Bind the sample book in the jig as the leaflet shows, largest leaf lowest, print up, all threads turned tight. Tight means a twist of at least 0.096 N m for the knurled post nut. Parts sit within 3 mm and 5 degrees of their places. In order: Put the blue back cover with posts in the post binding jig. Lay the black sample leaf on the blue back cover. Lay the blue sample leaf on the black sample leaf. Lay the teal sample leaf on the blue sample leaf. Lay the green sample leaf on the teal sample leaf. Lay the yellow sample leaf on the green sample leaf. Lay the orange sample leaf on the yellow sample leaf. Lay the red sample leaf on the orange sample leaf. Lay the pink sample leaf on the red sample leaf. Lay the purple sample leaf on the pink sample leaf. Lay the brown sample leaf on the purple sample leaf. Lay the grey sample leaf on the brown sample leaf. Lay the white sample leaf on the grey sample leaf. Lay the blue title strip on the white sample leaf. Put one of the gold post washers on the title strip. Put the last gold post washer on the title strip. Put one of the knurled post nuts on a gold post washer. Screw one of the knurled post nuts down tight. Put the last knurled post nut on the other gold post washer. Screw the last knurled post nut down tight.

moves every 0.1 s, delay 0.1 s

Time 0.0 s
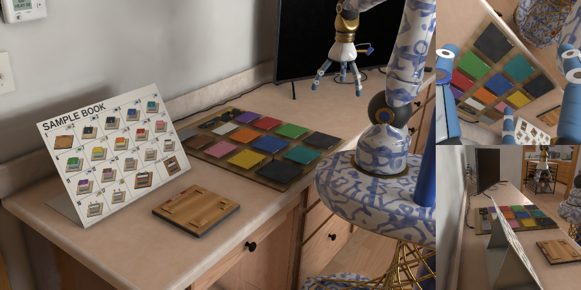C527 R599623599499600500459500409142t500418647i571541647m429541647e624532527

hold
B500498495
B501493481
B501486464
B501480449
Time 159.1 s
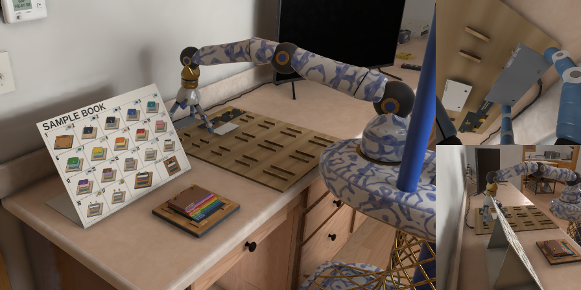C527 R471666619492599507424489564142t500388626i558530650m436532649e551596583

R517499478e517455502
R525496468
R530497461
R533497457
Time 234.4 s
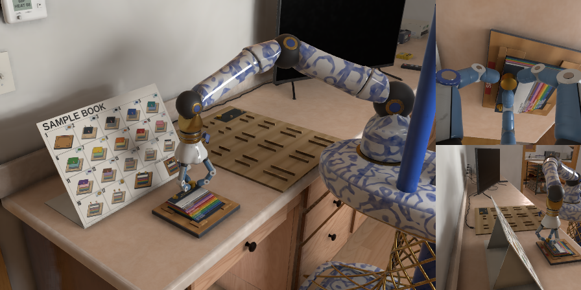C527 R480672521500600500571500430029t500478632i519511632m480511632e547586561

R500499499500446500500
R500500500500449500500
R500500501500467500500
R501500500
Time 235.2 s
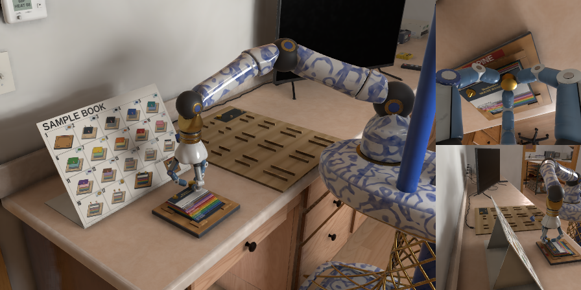C527 R480672521500600500600500491028t500478632i519511632m480511632e546588563

R500500500500508500500
R500500500500512500500t500504500i496498500m504498500
R500500499500520500500t500503500i500500501m504498500
R500500499500529500500t500499500i501500500m503498500
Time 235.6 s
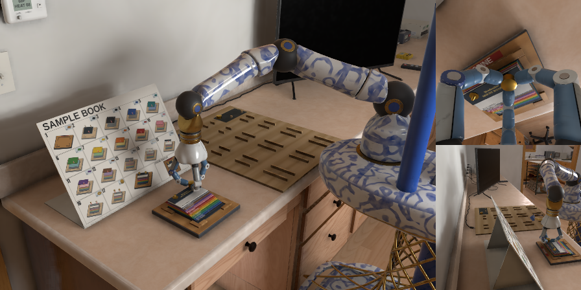C527 R480672521500600500596500471019t500483633i516509633m485509632e546588563

R500501500500541500500t500500499i497498498m501499499
R500500500500550500500t500504497i491495494m505496496
R500500500500553501500t500509495i487493492m509494493
R500500500500555500500t500509495i487494492m510494493e501493493
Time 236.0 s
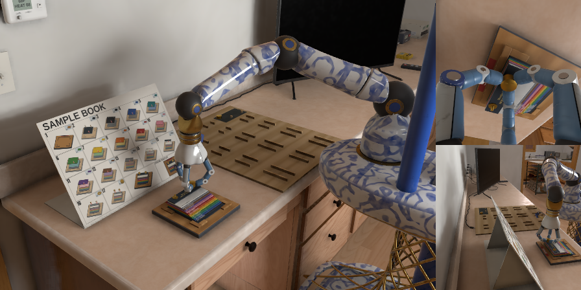C527 R480673521500600500555500416016t500484632i515508632m487508631e547585560

R500499500500556500500
R500499500500555500500
R499499500500554500500
R499499500500554500500
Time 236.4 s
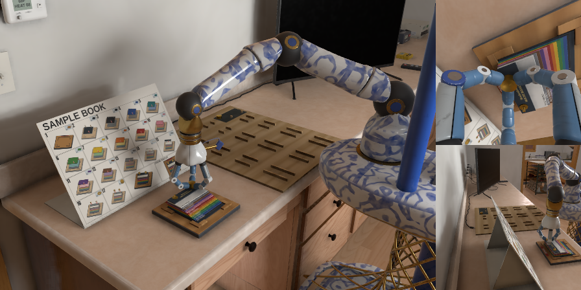C527 R480673521500600500475500403015t500484631i514508632m487507631e547581556

R499499500500555500500e502495492
R500499500500555500500
R500500501500555500500
R500499501500555500500
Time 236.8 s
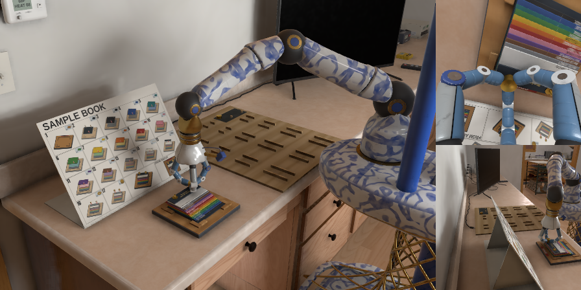C527 R480673521500600500417500444015t500484632i514508632m487507631e548580553

R500499500500555500500i489493492m509496494
R500500501501554500500
R500499501501555501500
R500499501500555501500
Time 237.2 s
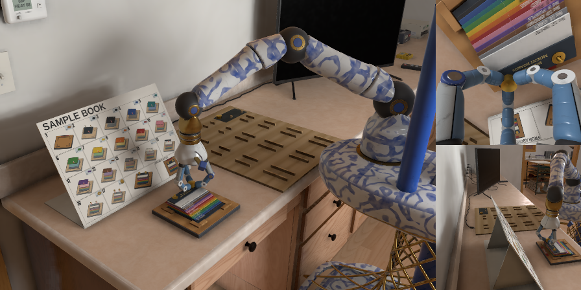C527 R480673522500600500403500523015t500484632i514508632m487507631e549577547

R500499501500555500500e503496491
R501499501500555500500
R501499501500555501500
R501499501501555501500
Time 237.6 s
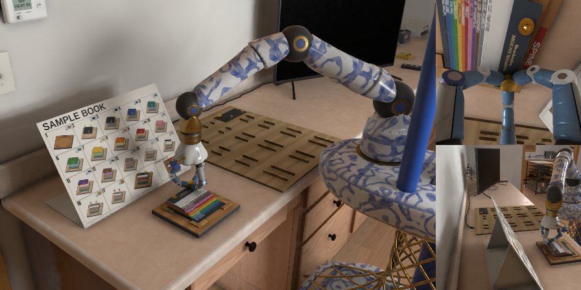C527 R480673522500600500452500588015t500484632i515508632m487507631e550575543

R501499501501555500500
R500499500500556500500
R501499500500554500500
R501499500500554500500e502499490
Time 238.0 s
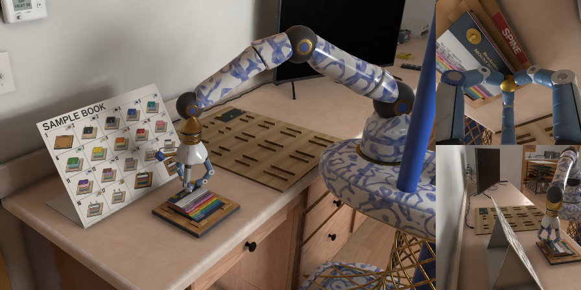C527 R480673521500600500533500594015t500484632i514508632m487507631e551574536

R501499500500554501500
R501499500501551501500
R501499500501532500500
R501499501500511499500
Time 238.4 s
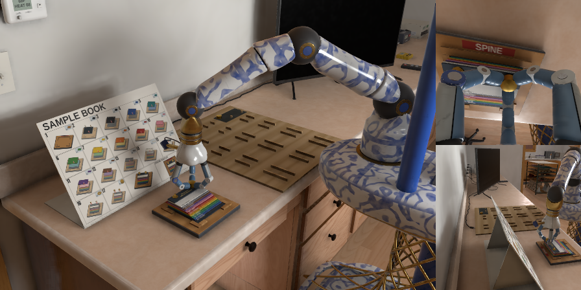C527 R480673521500600500590500544015t500484632i514508632m487507631e552573530

Rt500506496i491494494m507498496
Rt500507495i490493493m509497494
Rt500506497i492494495m507497496
R500500501500496500500t500502499i497498498m503499498
R500499500500492500500t500499500i500501500m499500500
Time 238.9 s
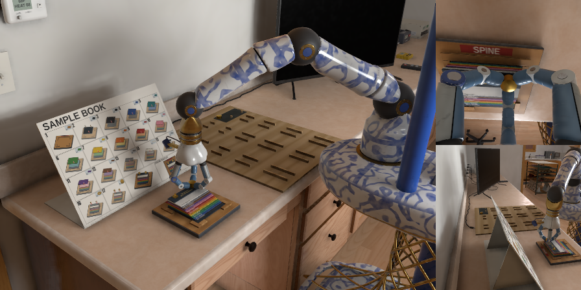C527 R480673521500600500590500543016t500484632i515508632m487507631e552574530

R500499501500484500500t500499500i501501500m499501500
R500498501500475500500t500499500i501501500m499501500
R500498500500463500500t500498499i502501499m499502499
R500499500500453500500t500497499i503501499m499502499
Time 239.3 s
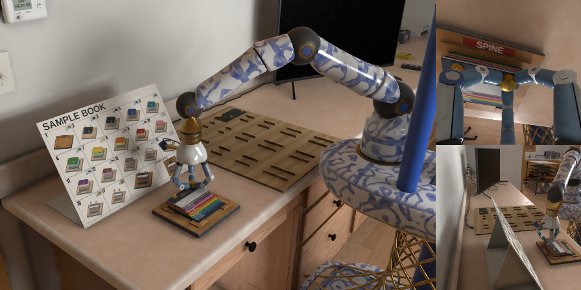C527 R480673522500600501574499567020t500482632i516509632m484508632e551573533

R500499500499448500500m499501499
R500499500499448500500t500499500i501500500m498501500
R500500500500448500500t500499501i501501501m498501501
R500500500500448499500e497504515
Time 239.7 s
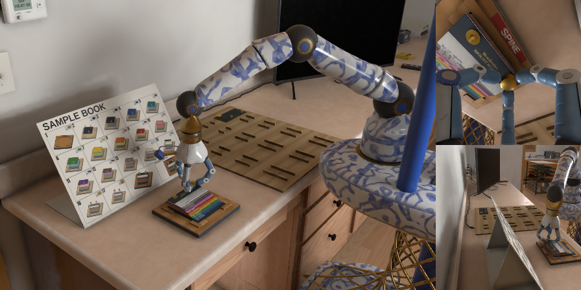C527 R480672521500600500515500599025t500479631i518510631m483509631e551573537

R500500500500448499500m499501501
R500499500500449500500m499501501
R500499499500448500500
R500500500500448499500
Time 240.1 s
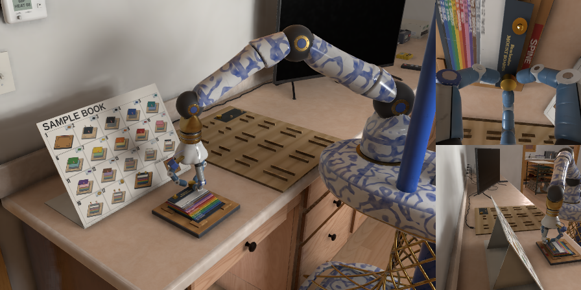C527 R480672521500600500442499581027t500478632i519511632m482510632e550574542

R500500501500449499500
R500500500499448500500
R500500500499448500500
R500500500500449499500e497507513
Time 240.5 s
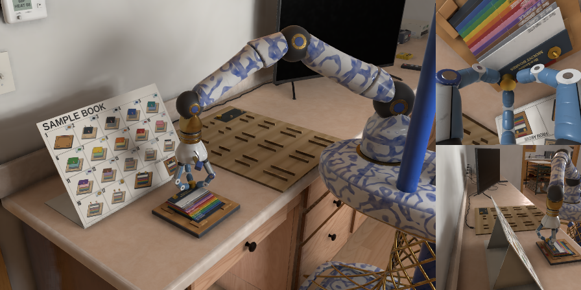C527 R480672521500600500401500515027t500478632i519511632m481511632e549576547

R500500500500448499500
R500499500500448500500
R500500500500448500500
R500500500500449500500
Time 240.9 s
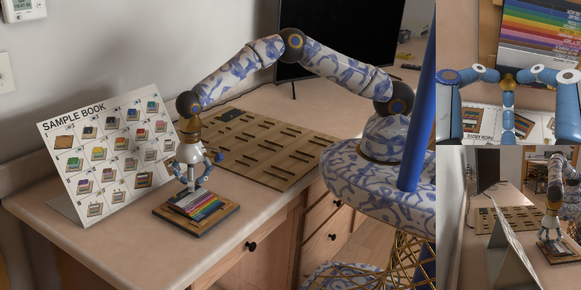C527 R480672521500600500425500434027t500478632i519511632m481511632e548579553

R500500500500448500500
R501500500500448500500e498508511
R500500500500449500500
R500499500500449500500
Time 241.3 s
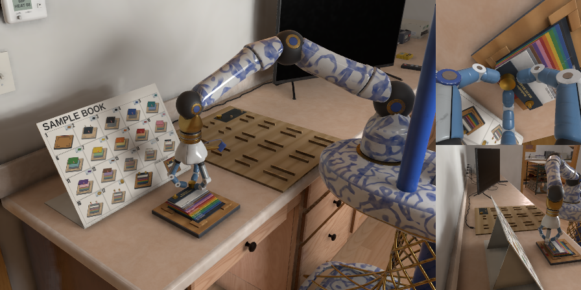C527 R480672521500600500485500401027t500478632i519511632m481511632e547582557

R500499500500448500500
R500500500500447500500
R500500500500448500500
R500500499500449500500e498510508
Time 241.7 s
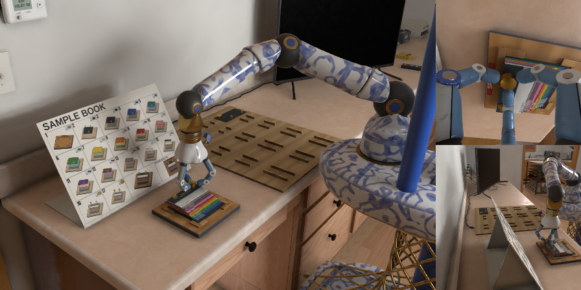C527 R480672522500600500559500419027t500478632i519511632m481511632e547585560

R500500500500449500500
R500500501500452500500
R500499500500470500500
hold
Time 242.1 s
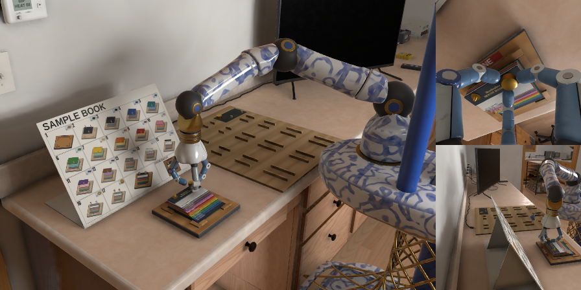C527 R480672522500600500599500483027t500478632i519511632m481511632e546588563

hold
hold
R501500500500502500500t500505500i496498500m504498500
R501500500500504500500
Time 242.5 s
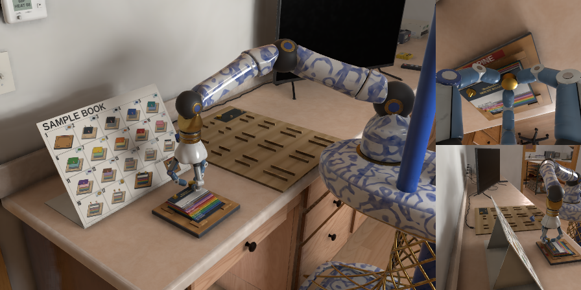C527 R480672521500600500600500491027t500479632i519511632m481511632e546589563

R500500500500507500500t500505500i496498500m504498500
R500500499500512500500t500501500i500500501m504497500
R500501499500520500500t500498500i501500500m504497500
R501501499500530500500t500502498i495497497m504498497
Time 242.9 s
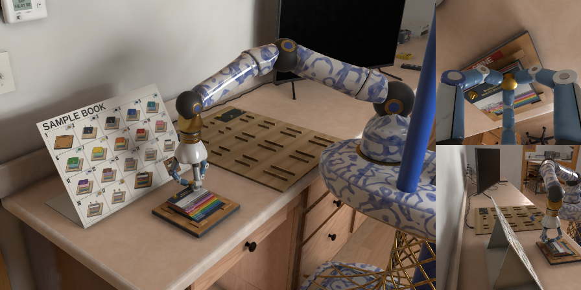C527 R480672521500600500598500480019t500483633i516509633m485509633e546588563

R500500500500541500500t500506496i489494493m507496494e501496497
R500500500500550500500t500510494i486493491m510494491
R500500500500554500500t500509495
R500499500500556500500i489493492
